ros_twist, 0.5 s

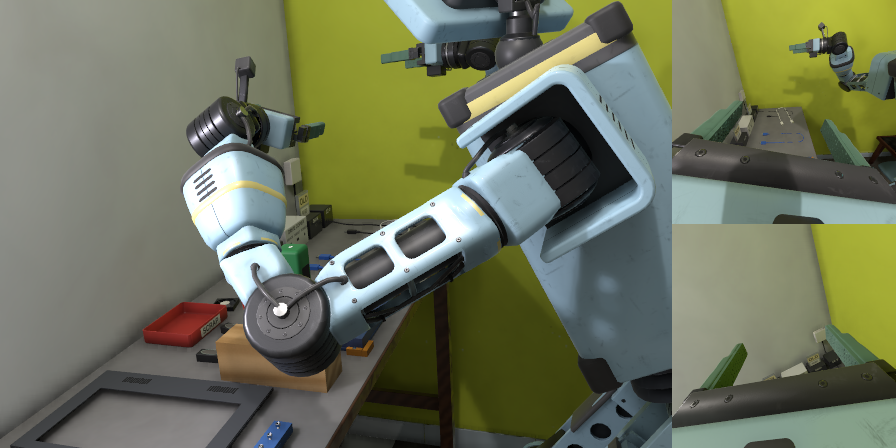R 437 -473 467, 98 -19 -7, -20 -97 -17, 110. L 483 53 406, 1 -100 -7, -96 1 -28, 110. Base. Camera 7 1002 520, 38 -89 -27, -93 -37 -9

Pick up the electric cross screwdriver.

right_twist: {linear: {x: 0.000, y: 0.000, z: 0.000}, angular: {x: 0.00, y: 0.00, z: 0.00}}
right_gripper: {position: 0.110}
left_twist: {linear: {x: -0.002, y: 0.012, z: -0.013}, angular: {x: 0.10, y: 0.13, z: 0.14}}
left_gripper: {position: 0.106}
cmd_vel: {linear: {x: 0.000, y: 0.000}, angular: {z: 0.000}}
